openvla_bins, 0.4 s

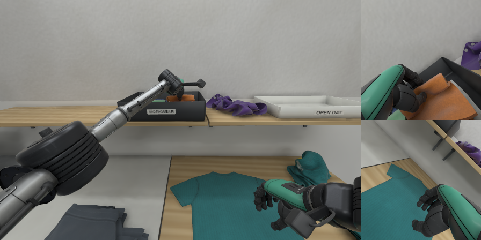R 221 240 368, -2 88 47, -23 -46 86, 30, tips 15 24 125, 21 69 125, 4 69 126, -13 70 121, -28 72 109. L -1 -105 689, 6 54 84, -5 84 -54, 5, tips 15 -42 122, 22 -62 126, 4 -61 126, -13 -54 122, -28 -56 109. Base. Head 8 12. Camera 1337, -2 -94 -33

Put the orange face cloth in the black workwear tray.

128 128 128 128 128 128 80 128 128 128 128 128 128 128 128 128 128 128 128 128 128 128 128 128 128 128 128 128 0 128 128 128 128 128 128 128 128 128 128 128 128 128 128 128 139 128 128 128 128
